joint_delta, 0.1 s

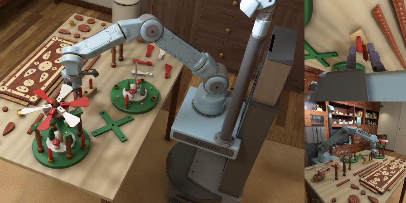R joints -20 47 24 68 -41 81 -39, 595 329 75, 0 0 -100, 86 -51 0, 27. Torso joints 372. Base. Camera -42 1327 1163, 20 -69 -69, -93 -35 8

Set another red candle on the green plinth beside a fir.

R502508499509504478509500
